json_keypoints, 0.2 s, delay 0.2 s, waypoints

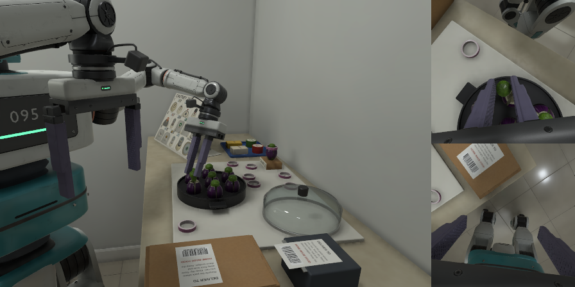R 302 41 257, 0 0 -100, 0 -100 0, 128. L 221 420 120, -4 -42 -91, -99 10 0, 27. Base. Camera 707 -259 455, -49 82 -28, 85 52 2
{"right": {"points": [301.8, 40.9, 377.4, 301.7, 115.0, 257.4, 301.7, -33.0, 257.3]}, "left": {"points": [225.6, 469.9, 228.6, 197.3, 421.9, 119.7, 244.3, 417.1, 119.9]}, "base": [0.0, 0.0, 0.000]}

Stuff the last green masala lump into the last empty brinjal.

{"right": {"points": [302.0, 40.9, 377.2, 301.9, 114.9, 257.3, 301.9, -33.1, 257.2]}, "left": {"points": [213.6, 489.3, 231.1, 186.2, 440.9, 122.3, 231.4, 437.1, 122.1]}}
